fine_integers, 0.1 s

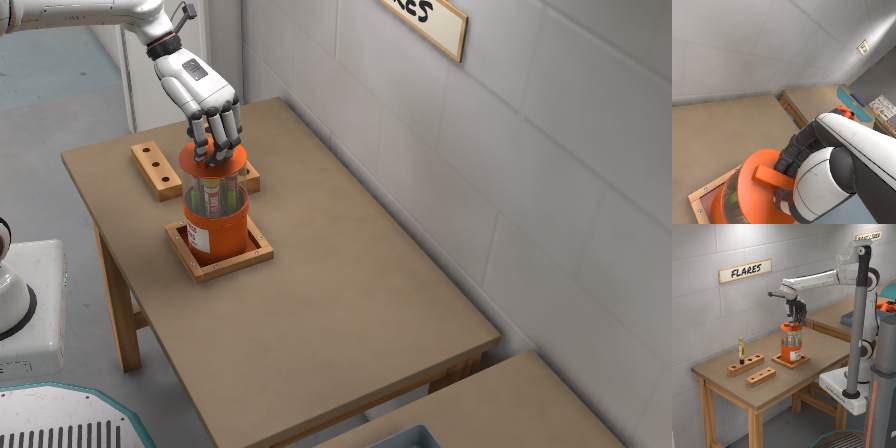R 489 184 260, 0 -1 -100, 70 -71 0, 23, tips 13 44 176, 30 86 177, 6 91 179, -17 97 174, -39 86 155. Camera 409 -1142 1192, 18 74 -65, 98 -20 5
48873,18394,25982,28978,11952,-81,2309,1332,4380,17610,3007,8583,17745,626,9054,17877,-1691,9678,17362,-3938,8586,15531

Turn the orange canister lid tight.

48732,18428,27909,28975,11935,-105,2774,1343,3921,17609,2906,8728,17701,626,9402,17880,-1696,10116,17362,-3939,9085,15531
